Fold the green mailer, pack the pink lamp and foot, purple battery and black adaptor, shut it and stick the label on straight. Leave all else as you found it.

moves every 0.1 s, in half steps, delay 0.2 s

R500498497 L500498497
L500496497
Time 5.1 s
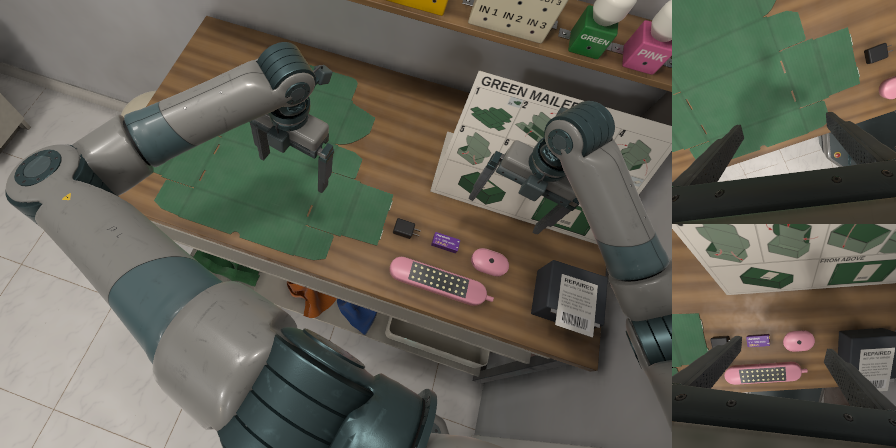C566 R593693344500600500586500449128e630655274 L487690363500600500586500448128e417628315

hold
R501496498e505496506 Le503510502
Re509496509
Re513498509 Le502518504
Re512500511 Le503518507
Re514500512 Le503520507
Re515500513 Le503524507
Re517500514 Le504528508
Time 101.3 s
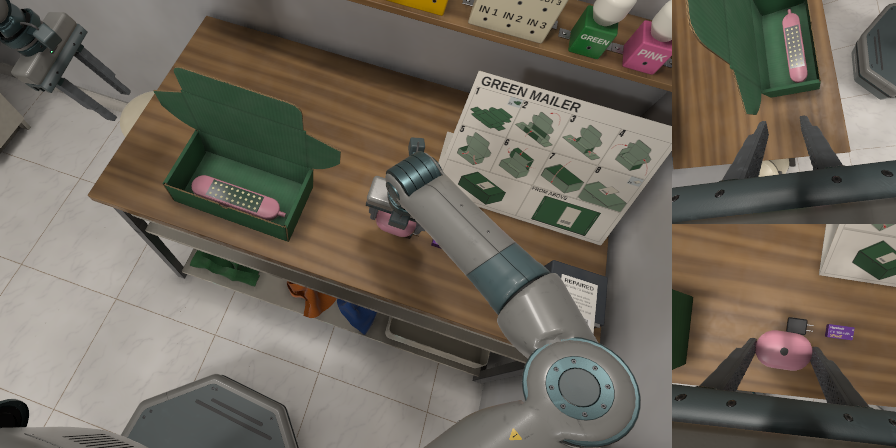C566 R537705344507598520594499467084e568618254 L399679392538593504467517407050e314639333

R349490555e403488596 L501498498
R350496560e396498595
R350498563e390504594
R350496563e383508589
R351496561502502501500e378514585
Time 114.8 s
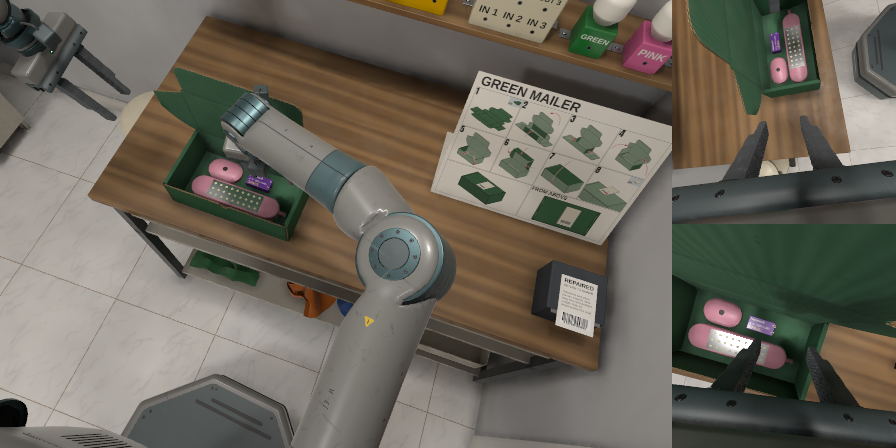C566 R482704366502598522599500489070e533619286 L399679392538593504467517407050e314639333

R651494425498442499500e635528402
R651494428498442499503e622530400
R651502435498440499500e609542405
R647510447498436499500e590550417
R634528467498426499500e569564441
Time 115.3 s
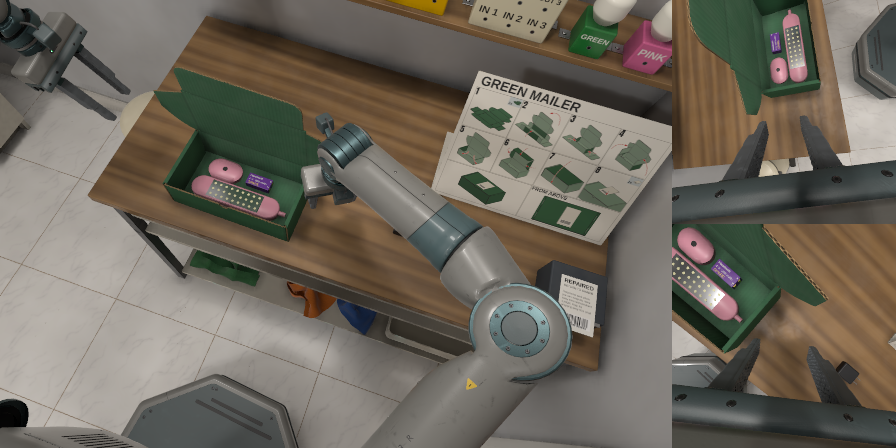C566 R513703351494598521595500531073e561623266 L399679392538593504467517407050e314639333

R621542488500418500500e545568468
R610556504500412500500e525574493
R606560513500410500500e508572513
R598560513501414498500
R588552511501424498500
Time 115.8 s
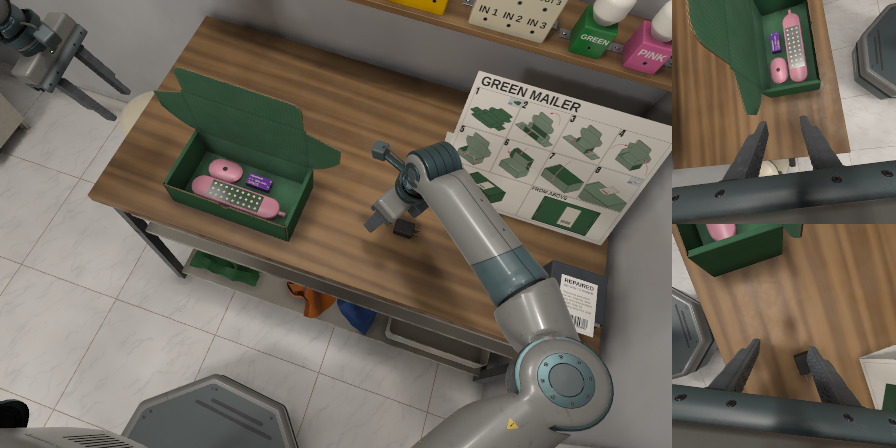C566 R538711349483598513564500577073e571637258 L399679392538593504467517407050e314639333

R559536507501448498500
R530518502501472498500
hold
hold
R501498498
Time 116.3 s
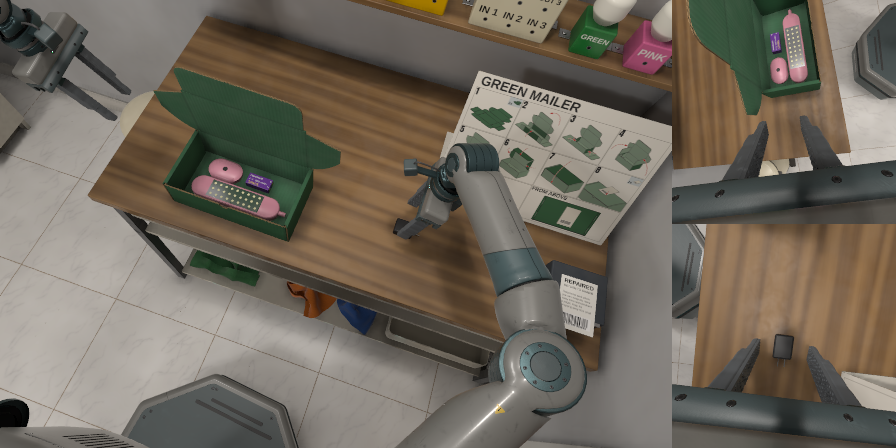C566 R550719351480598507533500594073e570645261 L399679392538593504467517407050e314639333

hold
R501516498500500500485
R499546494
R499570494
R500576493e498536506
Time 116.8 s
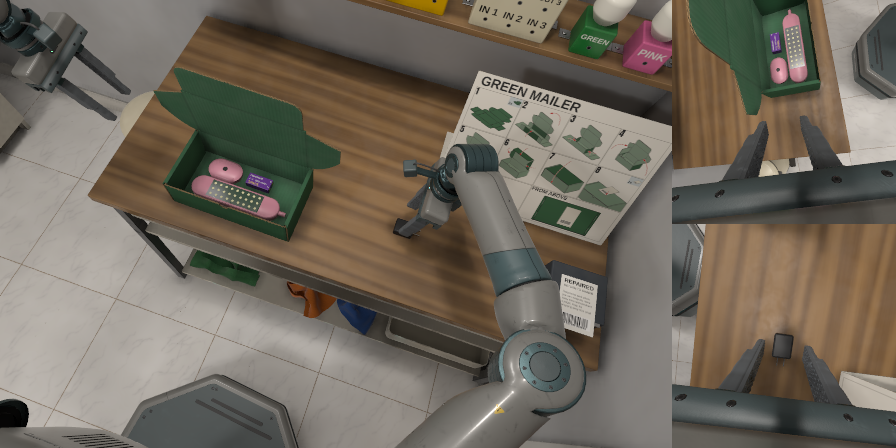C566 R550720351480598507532500595058e570645261 L399679392538593504467517407050e314639333

R499558494e498526503
R499532494
hold
hold
hold
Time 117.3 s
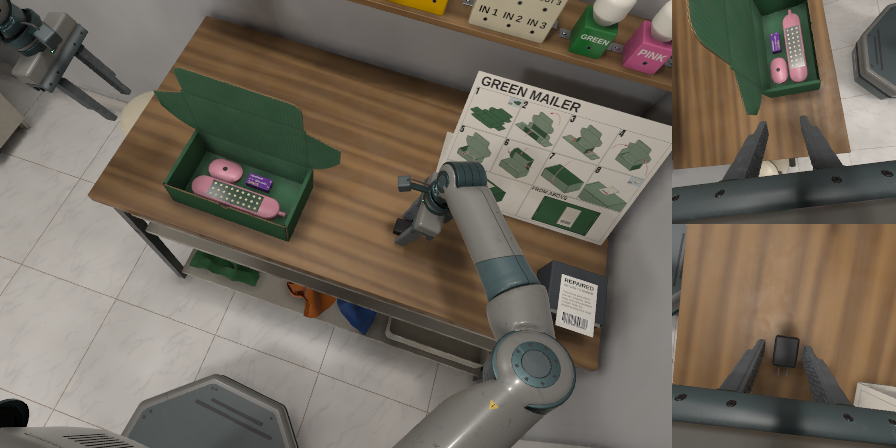C566 R549732350480598507532500595058e571651262 L399679392538593504467517407050e314639333

R501498498500500500466
hold
hold
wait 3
R500466497
R497432498500502500500
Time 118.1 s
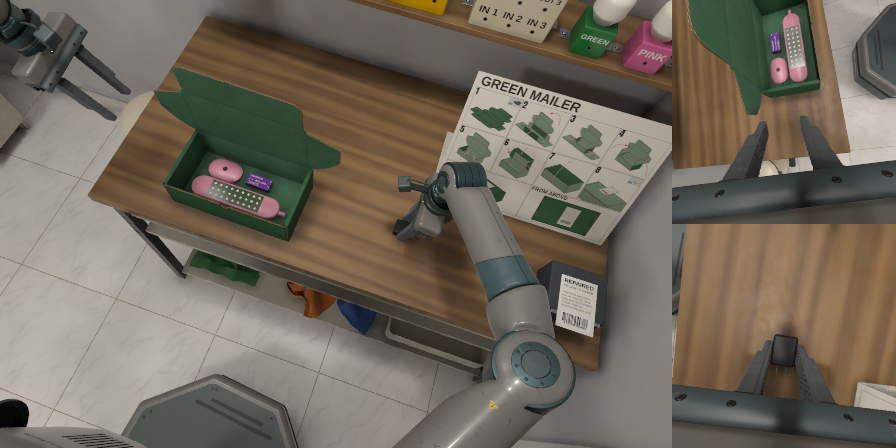C566 R550732350480598507532500595035e571651262 L399679392538593504467517407050e314639333

R485404497500514500500
R472398495500528500500e500442490
R457416494500550500500
R449434493500568500500
R441452490500582500500
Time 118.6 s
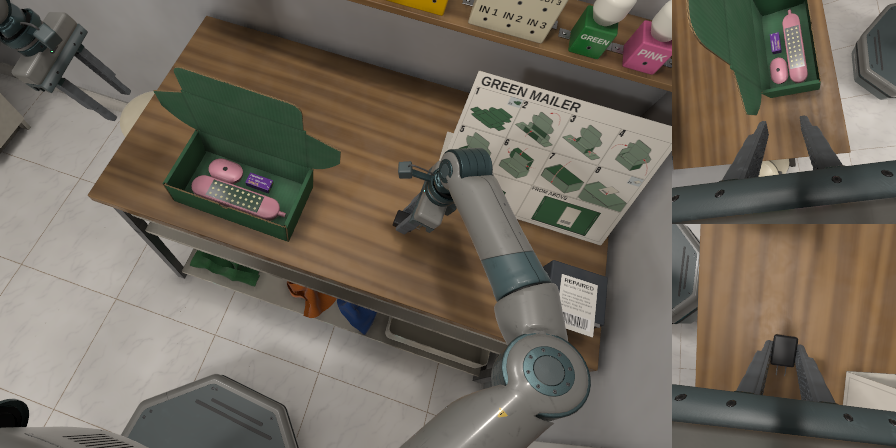C566 R547718350481598509541500591035e571644260 L399679392538593504467517407050e314639333

R438460491500586500500e494450491
R435462488500588503500e488446499
R434462490500588503500e481444506
R434464493500588503500e472444515
R432468496499586502500
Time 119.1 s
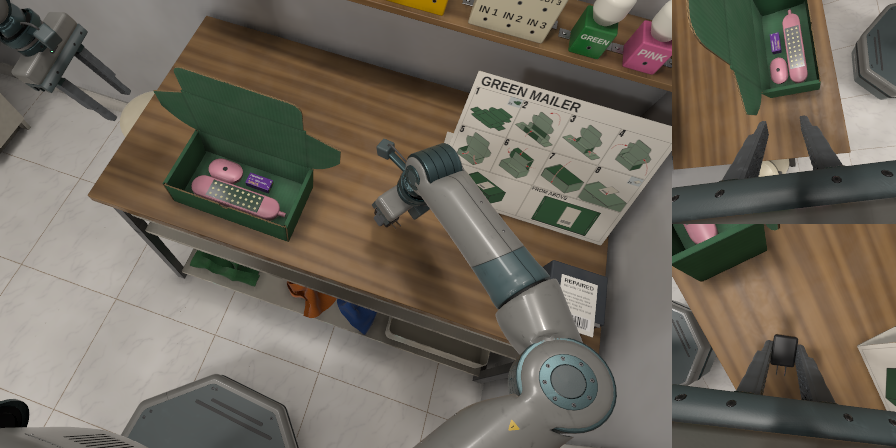C566 R535708349489598518584499554035e571633257 L399679392538593504467517407050e314639333

R414474510500576500500
R396478527500566500500
R376486547500552500500e405466590
R366492562500544500500e390478601
R360496570502540501500e378486603
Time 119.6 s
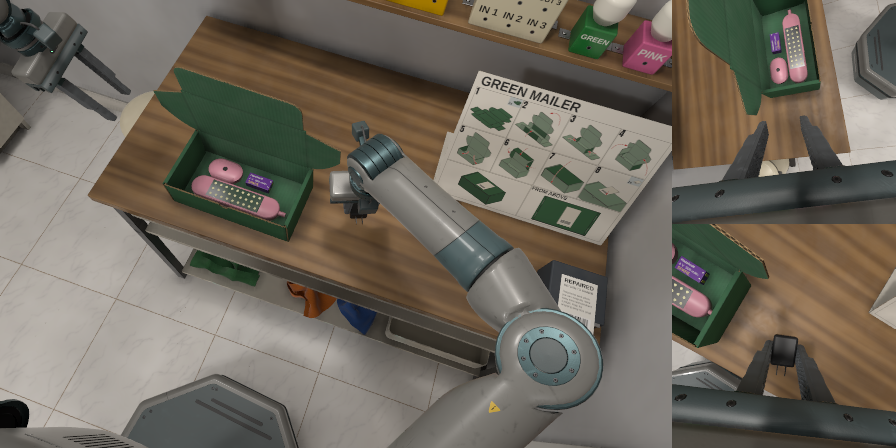C566 R518703350500598521600499502035e563622263 L399679392538593504467517407050e314639333

R359498574502538501500e370498601
R365512576502538501500e363510597
R378530573502534501500
R416570563503524500500
R459602552
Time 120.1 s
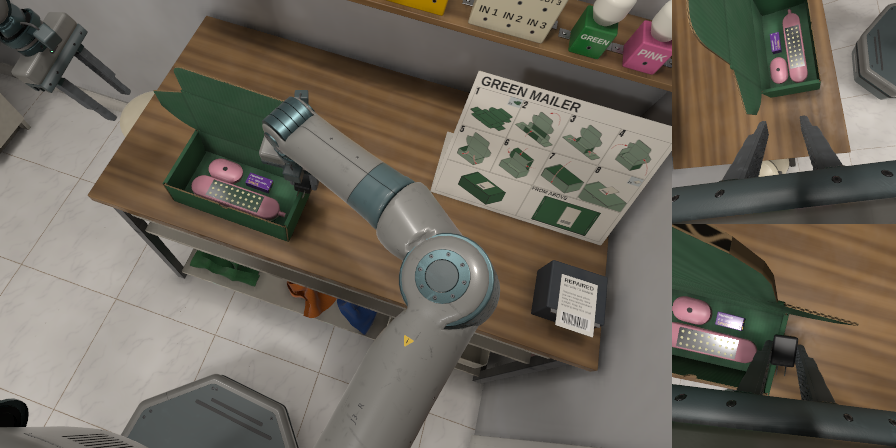C566 R487704367506598519596499471035e532619287 L399679392538593504467517407050e314639333

R490618535e467580540
R505614518
R505592506
R503570500
R501542498
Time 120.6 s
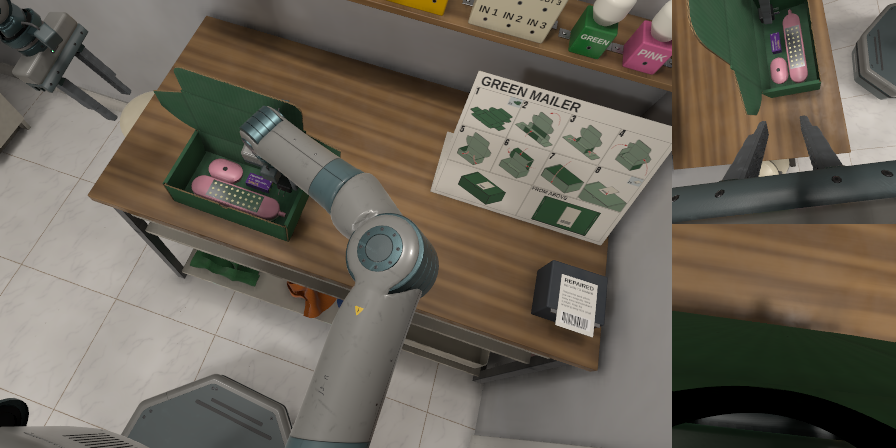C566 R481725375508598519594500465035e524633295 L399679392538593504467517407050e314639333

R501520498500500500510
hold
hold
hold
hold
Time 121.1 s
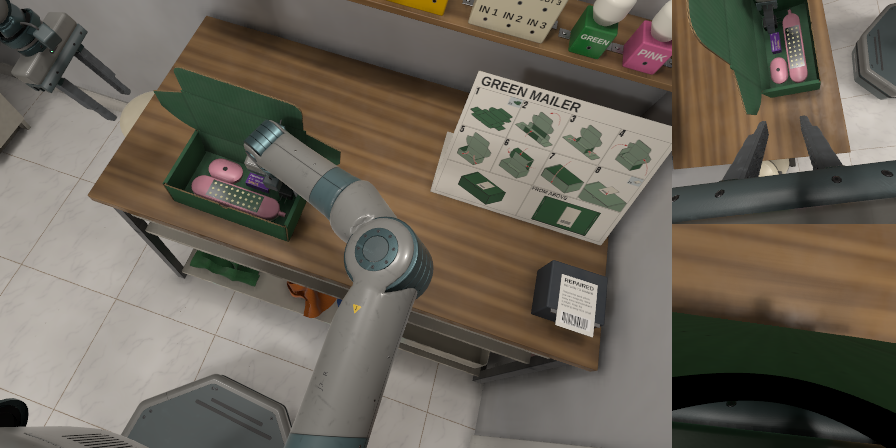C566 R482731375508598519594499465045e524637296 L399679392538593504467517407050e314639333

hold
R497448483
R492398470e509432480
R489354460e516406467
R494344457500496500505e513404465
R509352463497474498500e521422463
R528362471493448495500e532442461
R546370476489428495500e538460463
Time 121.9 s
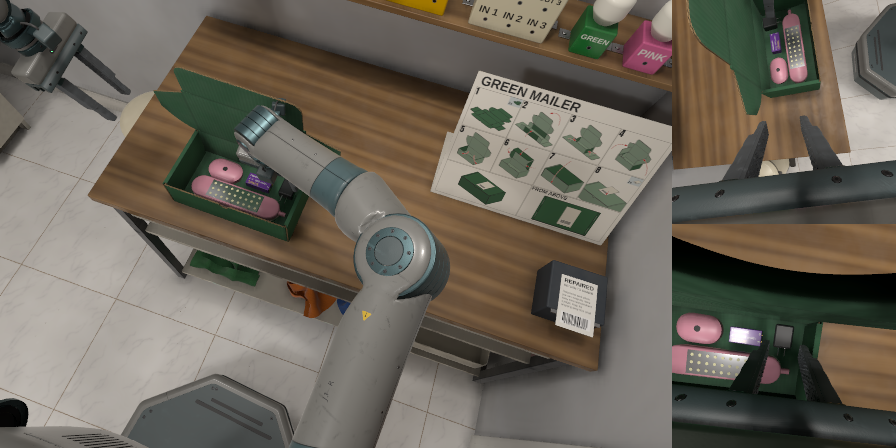C566 R480712370508598520594500466050e526624291 L399679392538593504467517407050e314639333

R554374479487418494500e536470467
R559376483489416492500
R559382486489414492500
R554408496490414490500
R546438508490414490500 L507494497499500504500
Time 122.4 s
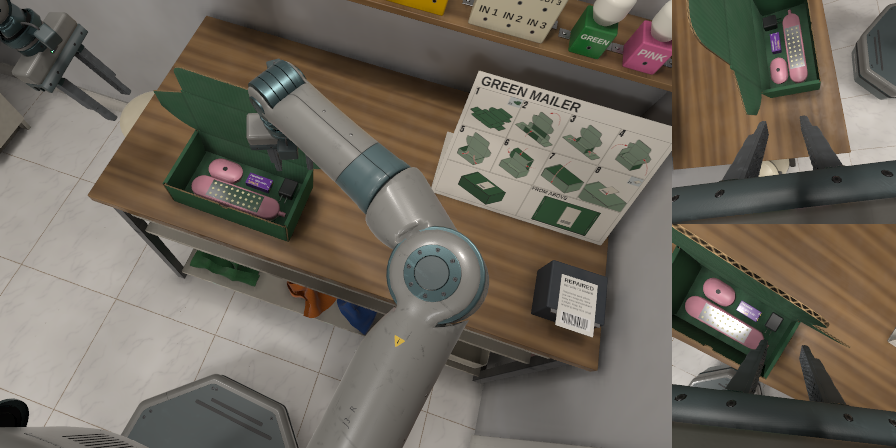C566 R488685365503599517599495511050e534613283 L399679392538593504467517407050e314639333

R538470519490414490500e479518522 L532474496501496523500
R533486526489414492500e468522529 L563456501499490543500
R533496526489414492500 L590454525499488553500
R533506526491416491500 L600474553500488552500
R529528525493430493500 L584516562501492540500
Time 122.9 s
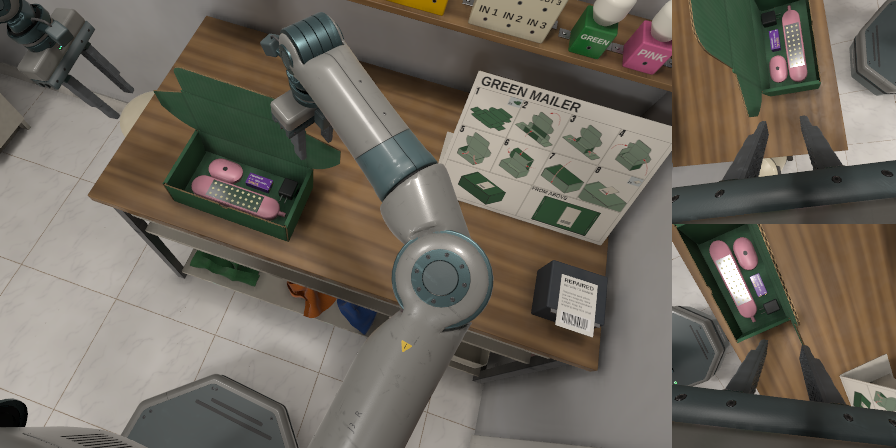C566 R497672367501600510574493567050e534614283 L403676392529596504467514407050e321635337

R522550525495446494500 L560552554500494527500
R513568516496468495500 L530572534e567520523
R506572509 L513574516
R504552501 L505550503
R504528498503500500460 L502526497502500501460
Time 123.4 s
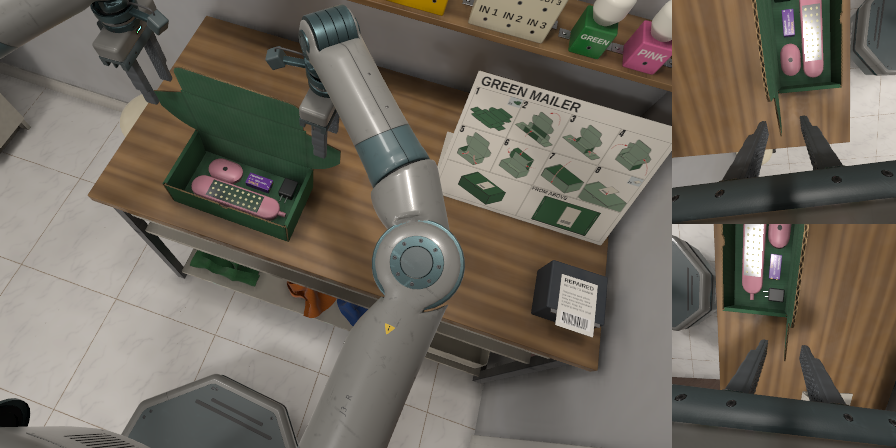C566 R503679373501600504535496593050e529621289 L418680402502600503470504405050e351628348

R502508497502500501460 L502504497502500501460
R502500497502500501460 L501498498502500501460
R500498497500500500489 L501498498501500498480
hold
L501498496500500500500
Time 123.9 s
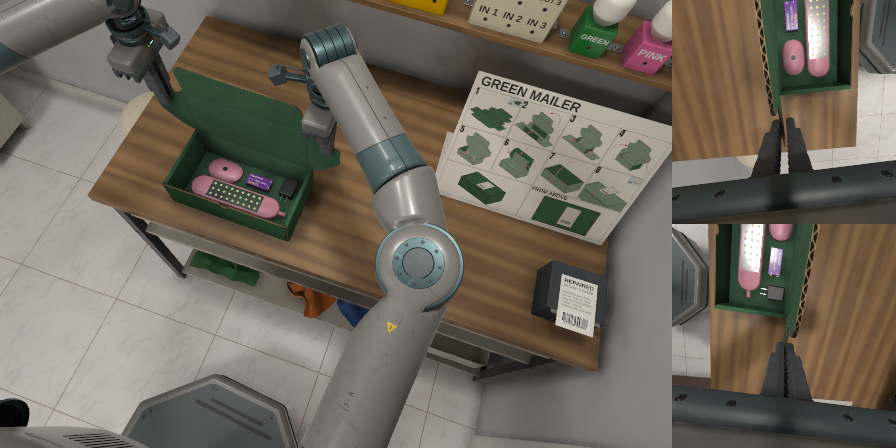C566 R503686374502600505533495594002e531625290 L419686403501600504471504405010e351631348

hold
hold
R495498487499528502500e497492498 L498500489498478499500
R489498478500556503500 L496500478497454498500
R480500469502590504500 L498500464498420496500
R471500465501610506500e507482490 L500500456496396495500e485494494
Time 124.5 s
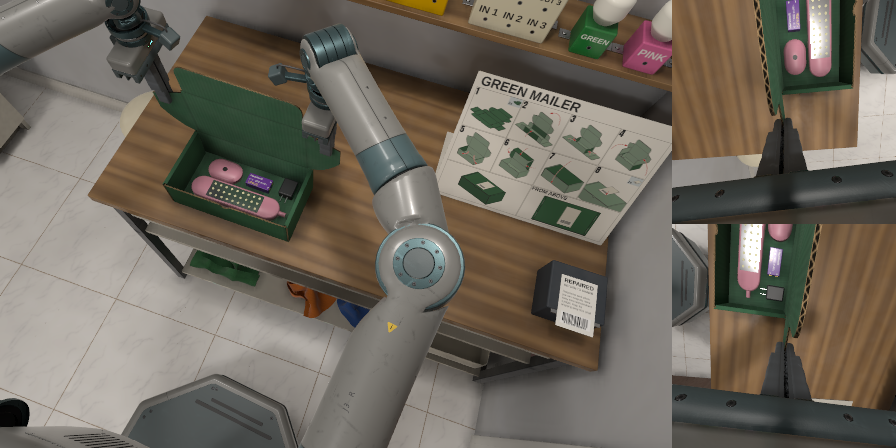C566 R503686373502600505536495593002e531625289 L419686403502600505473505404002e351631348

R464500467501622506500e497480493 L510500451496380495500e492490494
R456500472500628507500e487476498 L516500450495374494500e499488494
R453500477504626508500e484476498 L525502451499374492500e500490497
R449502481508624506500e481472499 L529504452501376488500e498490496
R449506481517616507500e490466490 L531508453509384484500
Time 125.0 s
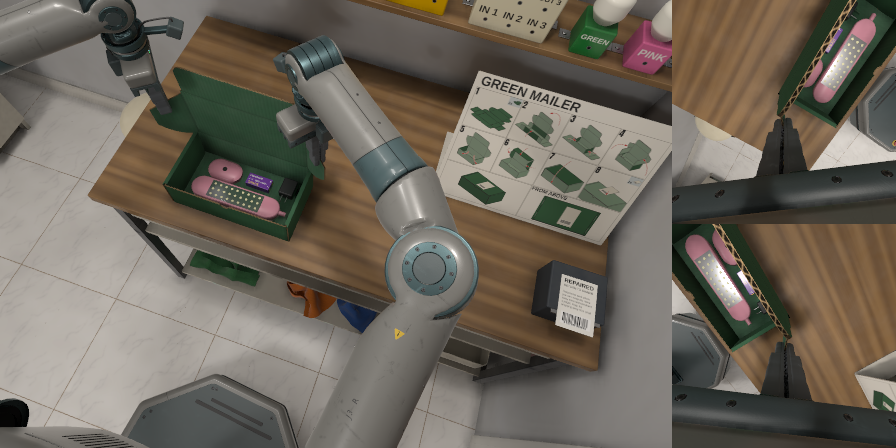C566 R498687368502600506590496544002e533620286 L419687396502600506542504409002e346629346

R452510481527604504500 L528512454517396480500
R461518472540576499500 L516522453530424475500
R472528463550544491500 L502530452543458474500
R480536456558516484500 L490540451553486474500
R485542452559502478500 L483546454558500477500
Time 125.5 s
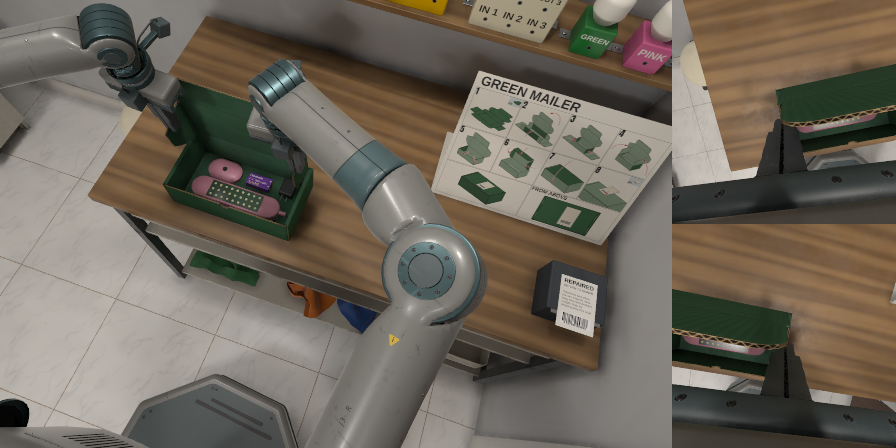C566 R488689364507598517594499467002e532611283 L424689387506598518594501466002e341627344

R488542458551496480500 L484544460553504481500
R491534467539496483500e484486501 L488538469542504486500e454538485
R495522479525496488500e485496507 L494524481527504492500
R498510489511498495524e488498506
R499502494503500500500e497502505
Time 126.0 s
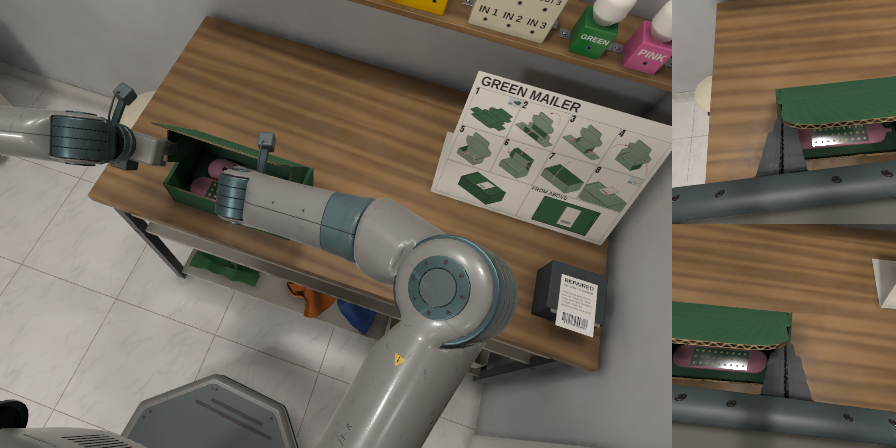C566 R484697356520582554593502463002e534602277 L422697378519582553595498470002e325635339

L501500496500500500500
R501500496
hold
hold
R500464473499490494524
R502432452498476486500
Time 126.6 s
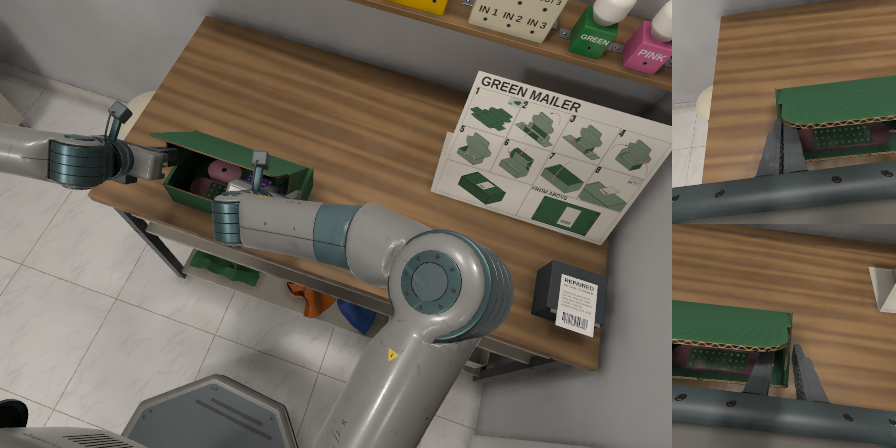C566 R484699355521579558593502464026e532602278 L422698377521579558595498469002e324636339

R514420446495450472500e528436429
R526434457493424458500e541444421
R536450469490406449500e549454420
R541458477490398444500e553462418
R532456483495396445500e551470421 L501500498
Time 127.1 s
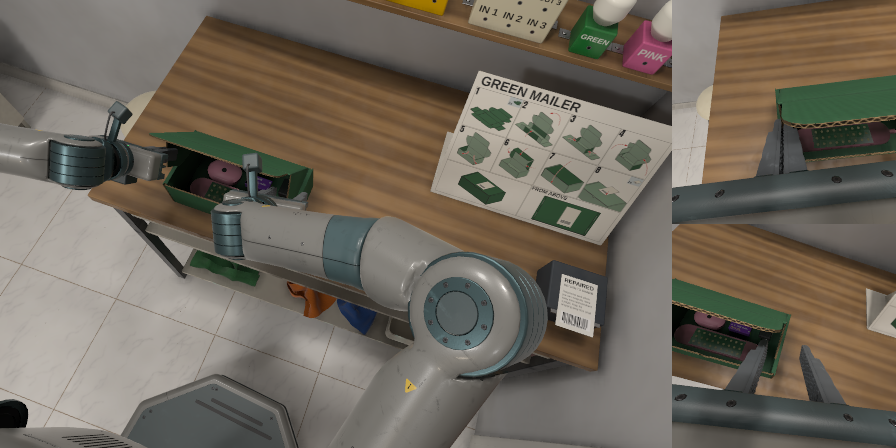C566 R486688348517577561598489486050e536593268 L422698377521579558595498469002e324636339

R517458490503394448500e552484427
R492454504512392455500e570516439
R470454515521392463500e570530454
R445458525524398473500
R425462533522412479500e517522504
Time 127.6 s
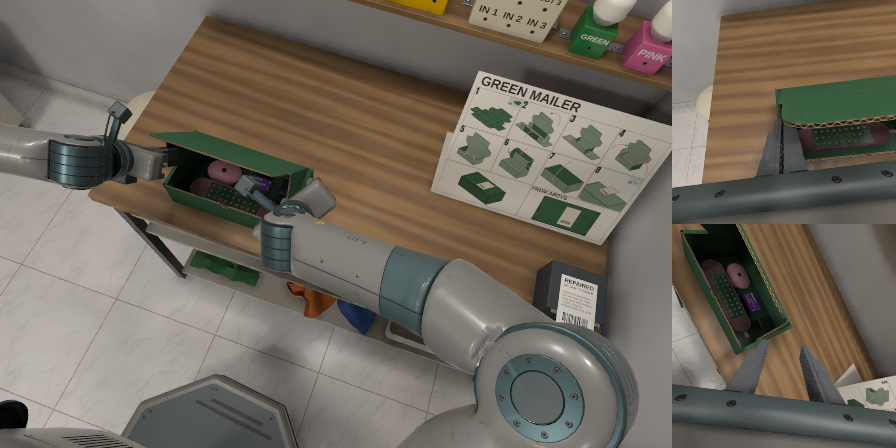C566 R490680346498575566572455553050e548588252 L422698377521579558595498469002e324636339

R398476540516442487500e484522547
R381488548510470493500e452520579
R380498545
R396502539
R431500525
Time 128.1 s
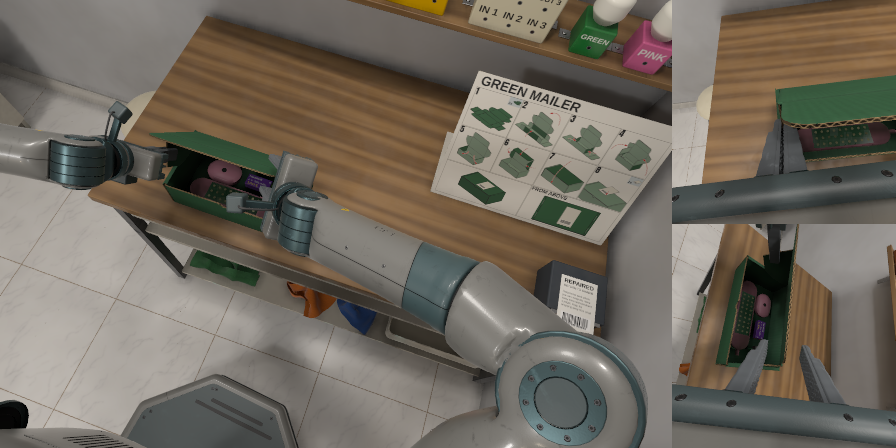C566 R475674353472568567528439574050e550592254 L422698377521579558595498469002e323636339

R465500512502500501460
R490498503502500501460
R501498498500500500467
R502498497
hold
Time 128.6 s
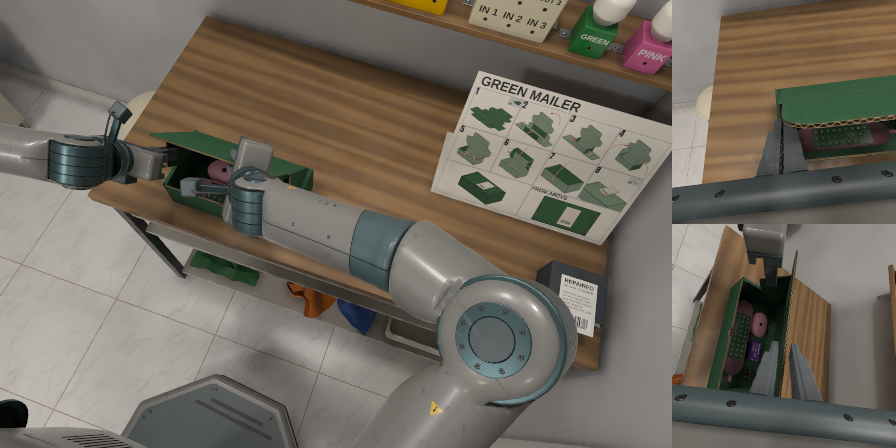C566 R461674358471568567527438574009e541594265 L422698377521579558595498469002e324636339

hold
L501500498500500500524
hold
hold
hold
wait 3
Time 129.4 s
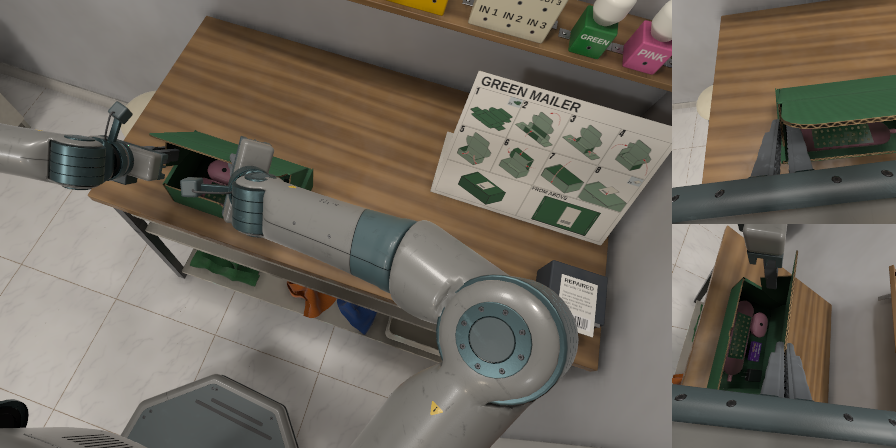C566 R461674358471568567526438574002e541593264 L422699377521579558595498469026e324636339

hold
L491462471
L475432453500502500494
L434424465502504501500
L400446503499506504500
L404460557486504510500
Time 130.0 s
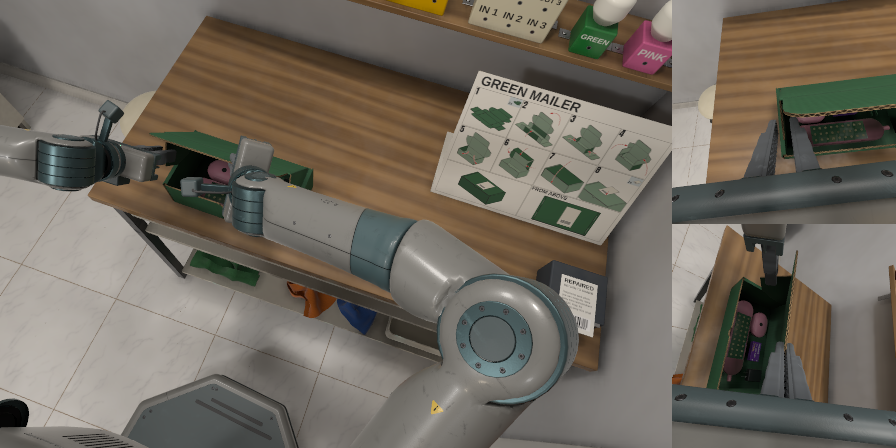C566 R461674358471568567526438574002e541593264 L420693373521579558595498468020e322635337

L437462600472502512500e486484485
L493472617460502516500
L536490619453502518500
L565514605453500518500
L581530594455500519500
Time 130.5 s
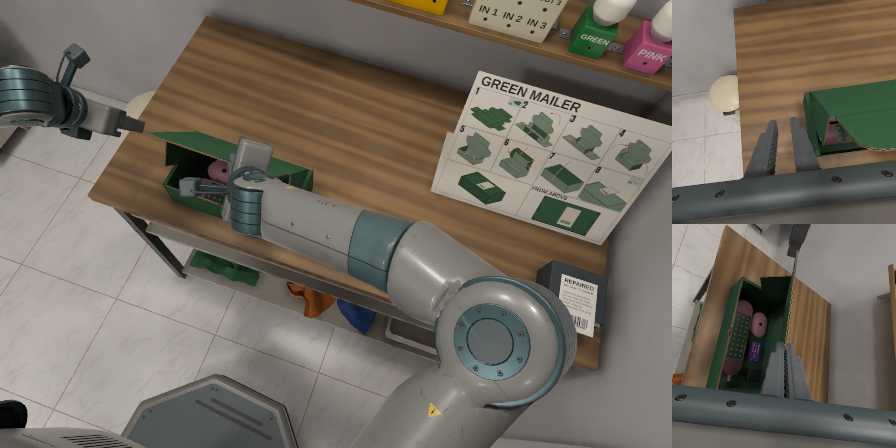C566 R460674358472568567527438574002e541593264 L407685390516590541594499466020e317631334

L587538578458500517540
L588542567461500517540e686506563
L588544555465500515540e687516551
L597558532472498512540e674528537
L611574505483498507540e654538528
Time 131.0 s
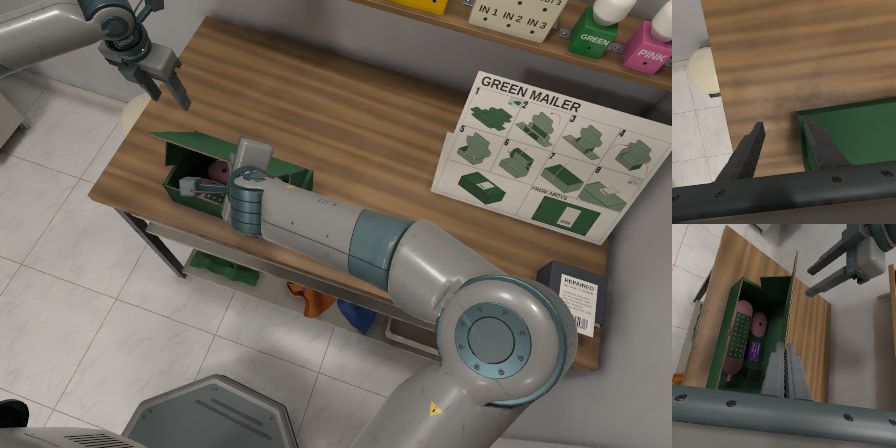C566 R460674358472568567527438574002e541593264 L423692407505599511594499466061e353630348

L623590479489500505536
L626596464495500504500
L616594454496500502500
L599586447
R500506493510498497500e519528511 L571566445
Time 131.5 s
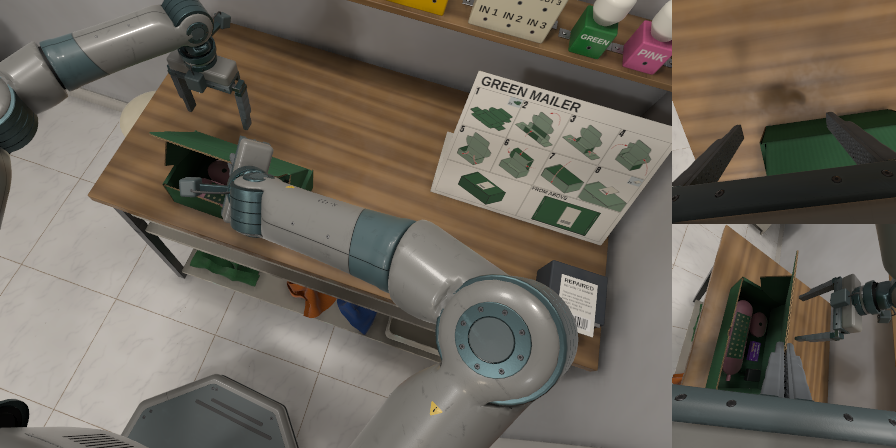C566 R461674358472568567527438574002e541593264 L447709405500600500594500466128e379638352

R500510490525498493500e538564522 L544544448500500500500
R498516486539498486500e555604536 L522526455
R496520488553498481500e561648553 L510514468
R495522489564498479500e550678565 L504506481
R495524489572500475500e529680570
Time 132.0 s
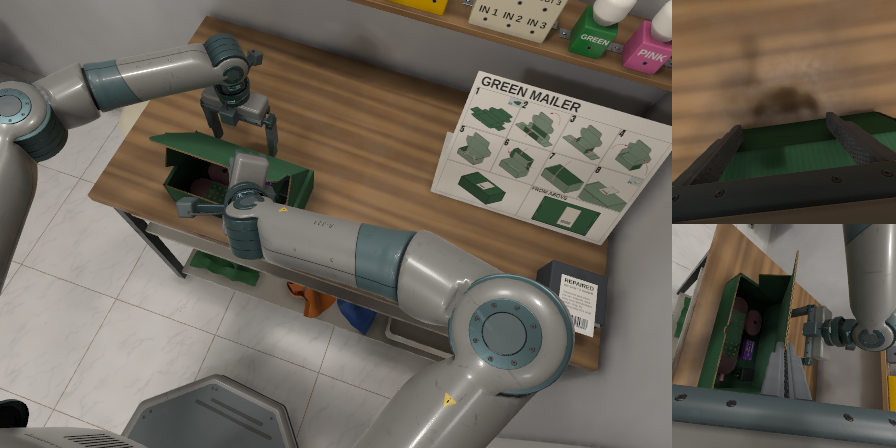C566 R460675357475560576523427565002e545600266 L456719396500600500594500466128e384643353

R493526493576500475500e506670568
R493528495577498474500e486662561
R493532495578498472500e480656552
R494534498578498472500e477648543
R494534501582498470500e469640537 L498498496
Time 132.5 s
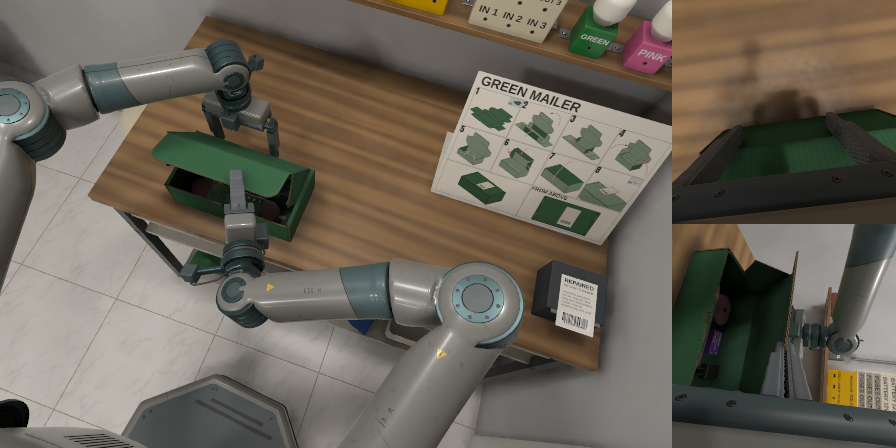C566 R460681355482513598505401514002e550639281 L457720395501600501594500467128e383643353

R498536503584500468500e464628531 Le510500500
R497530500567500474500e468598521
R497520498540500484540e479556512
R498520499512500494540e496538499
R503532507494500501536e512544486
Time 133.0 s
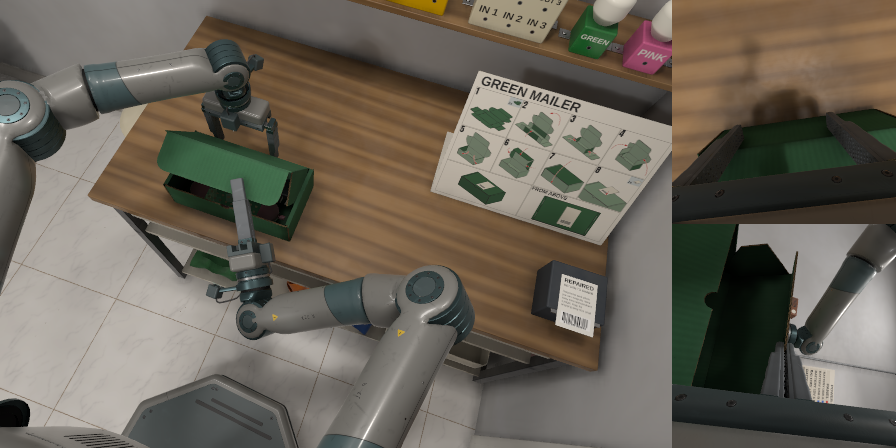C566 R460687355480468592488407465002e544660287 L457720395500600500594500467128e383642353

R505542511472510512500e512548486
R504542508448524525500e496536499
R502536501428536532500e478526511
R498534496418542533500
R497538490413542529500
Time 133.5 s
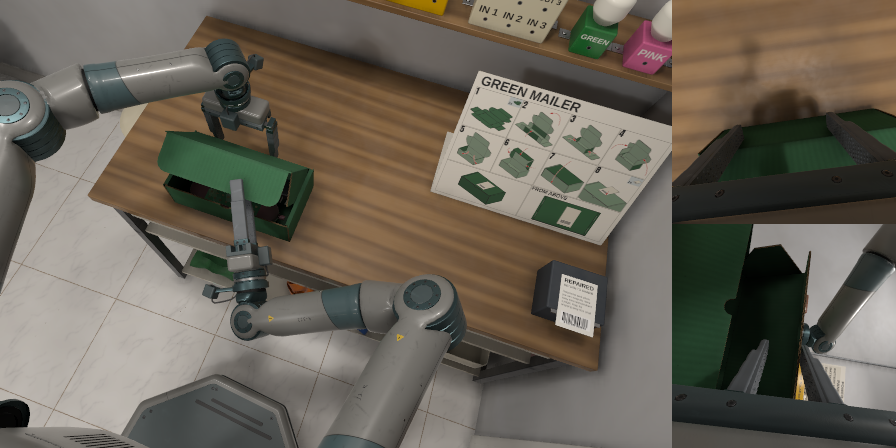C566 R460693357489479597492403478048e544669286 L457720395500600500594500467128e383642353

R494544484412542524500
R492550477410540520500
R490554473414538515500e433492536
R489550470419532511500e440462533
R491544471429520511500e465446522
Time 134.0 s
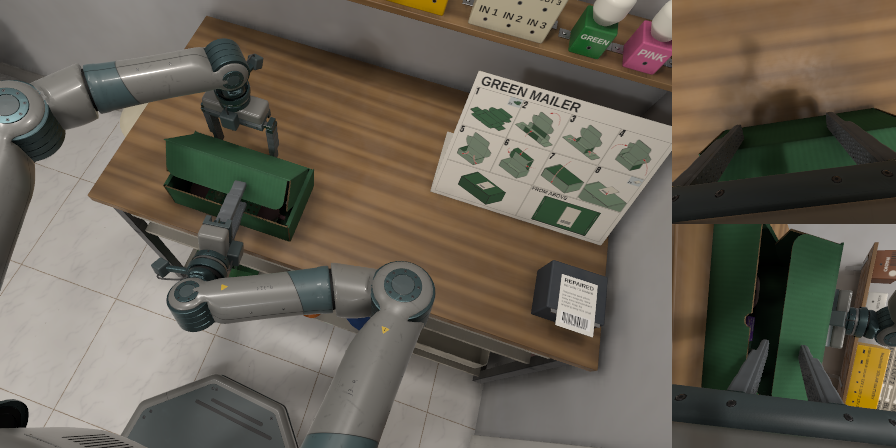C566 R459701354517538591513408536047e533671292 L457720395501600500594499467128e383642353

R491538474439510513500e490438510
R492536477450502516500e510448500
R493536478458500514500e511454498
R493532478464500513500e511466495
R493526478470500511500e507476497 L500490497500502500460
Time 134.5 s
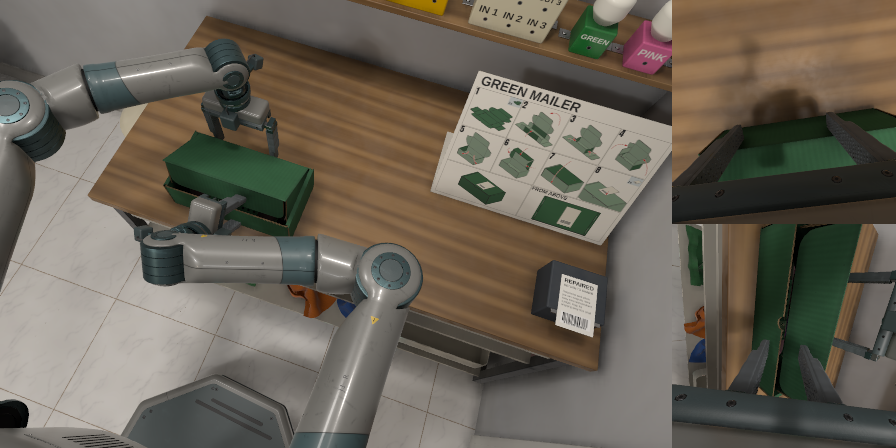C566 R457709349522574563525433570046e526661297 L457720395501600500594499467128e383642353

R493514478480500508500 L501450498500502500460
R495506482 L500410497500502500460
L493386478500502500460
R499496492 L487394452499500502460e480440491
L480430425499500502484
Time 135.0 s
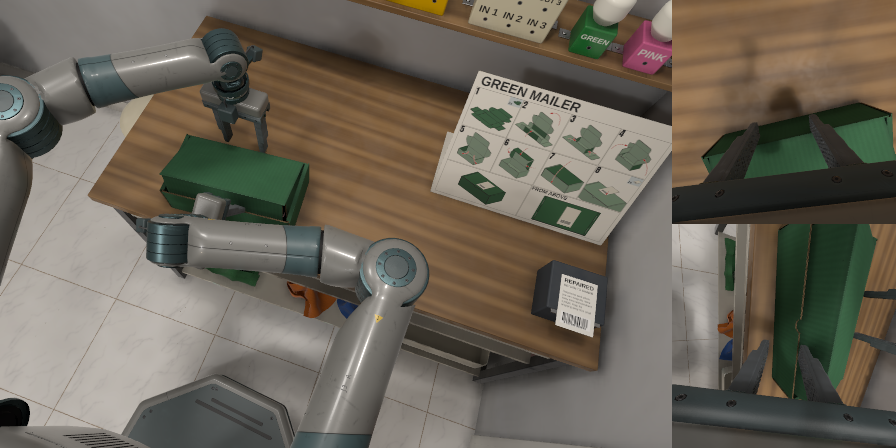C566 R456713345518585550528447580046e527656296 L457712396501600500594499466063e383640352

L475464411
L477504418
R503492495 L482528436
R515462482507500497500e516454492 L489538460
R528432468513500495500e523420485 L493536475e492516504
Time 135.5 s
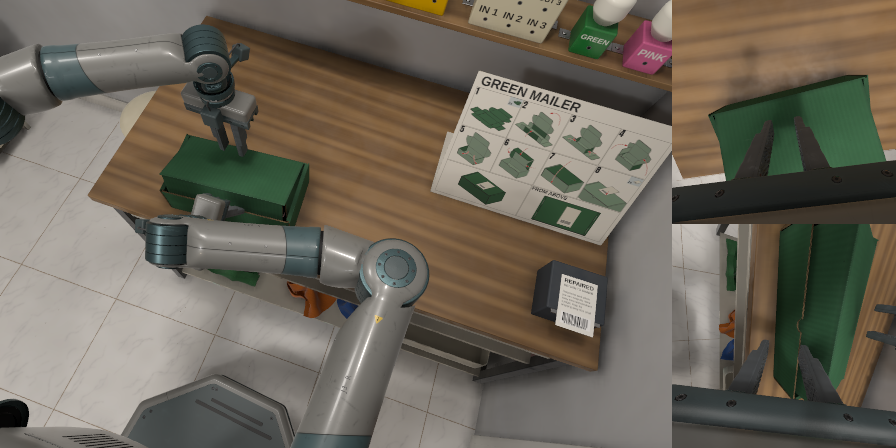C566 R456713344518585550528447580046e527656296 L453702381500600501594500466033e374630351

R526432467513500495500e522424486 L496530485
Re514456490 L496528488
L498532489
L499534492
L499526494
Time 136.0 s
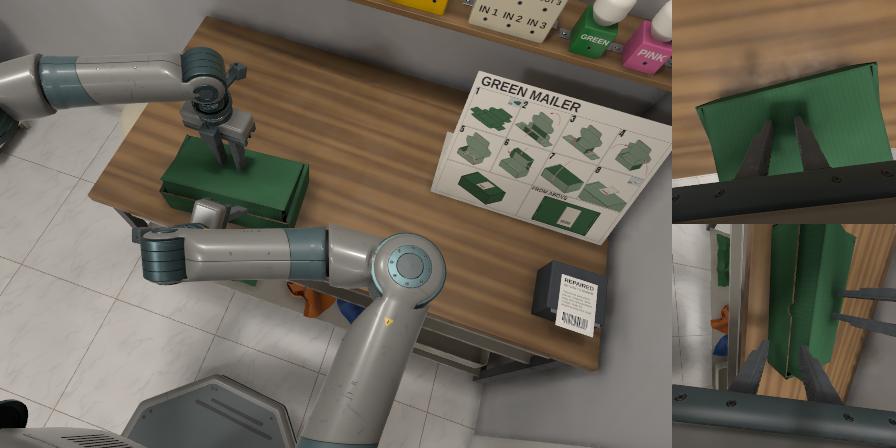C566 R459703340520581556527441576046e530645294 L452708377501600500594499466033e371632351

L500520497
hold
hold
hold
R552496483499504494494e534478480 L500484497
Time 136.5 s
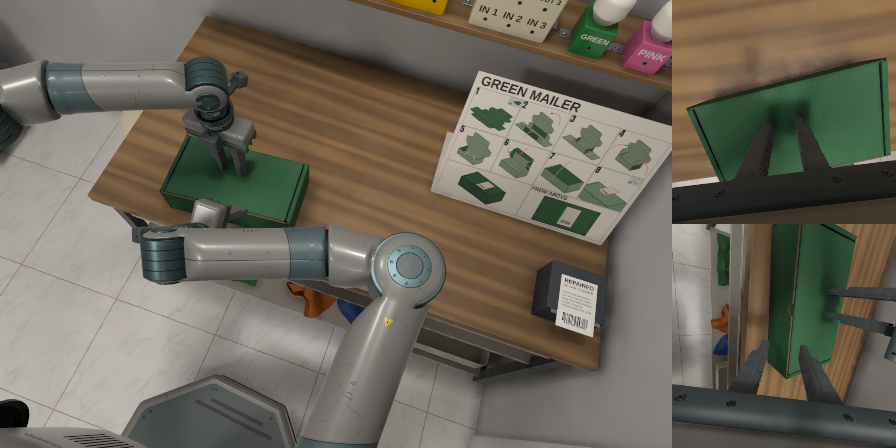C566 R459703340520581555527441576046e530645294 L452712377500600500594500466033e370635352

R604494468499510487500e562452461 L501462498
R647490455498514482500e588444442 L506444502
R659490451497516480500e595458435 L515434503
R661490449495516479500e587448429 L520438507500496500500
R661490452495516479500e584444422 L525440513500492500500
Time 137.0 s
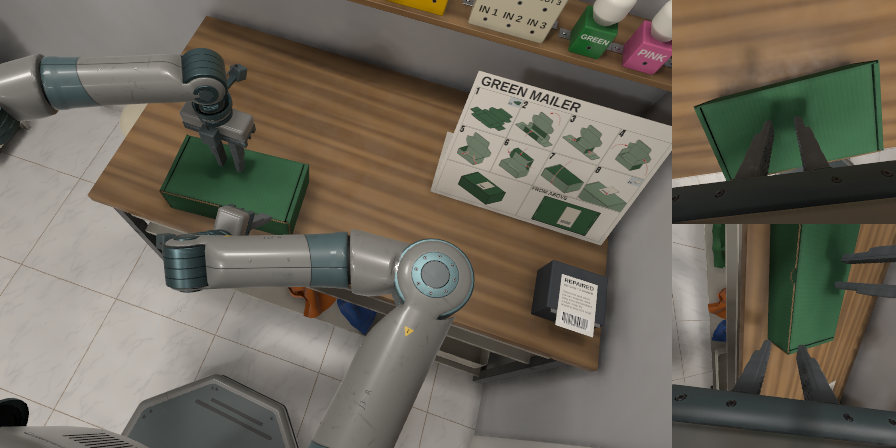C566 R475703335528579554527440575040e537639290 L452707377500600500594500466033e371633351

R659490451495516479500e581452420 L531444515500490500500
R658490450497516480500e583472417 L534446517502488501500
R659490448495516479500 L536448518502490501500
R661490449495516479500 L534452517500490500500
R659490448495516479500 L524464512
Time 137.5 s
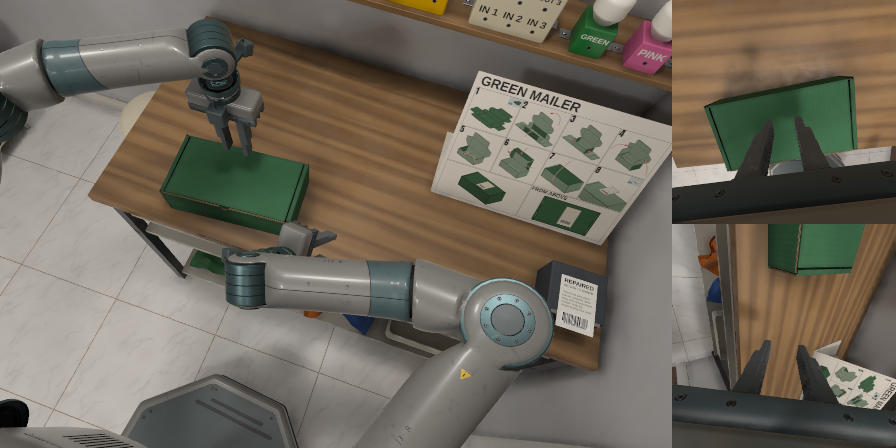C566 R508701326544576548526438574040e556629274 L457695380500600500596500472033e377628350

R659488448496516478500
R656488446496516478500e568502401
R652488444498516479500e563502397
R652488441505512482500e567512378
R651488443516508484500e572526357
